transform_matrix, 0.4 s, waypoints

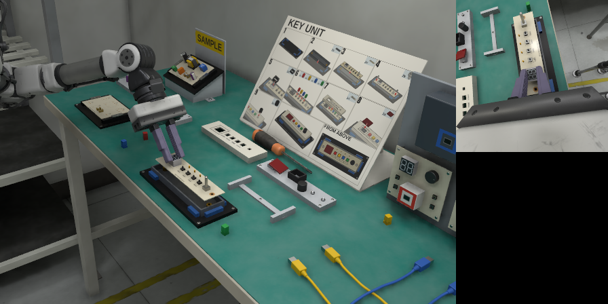R 570 -120 64, 0 -64 -77, -100 0 0, 19. Base. Camera 101 -936 602, 52 70 -49, 81 -59 2
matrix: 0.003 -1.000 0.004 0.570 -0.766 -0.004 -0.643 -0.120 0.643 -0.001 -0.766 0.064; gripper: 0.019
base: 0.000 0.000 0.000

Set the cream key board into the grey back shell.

matrix: 0.002 -1.000 0.004 0.567 -0.765 -0.004 -0.644 -0.116 0.644 -0.001 -0.765 0.057; gripper: 0.000
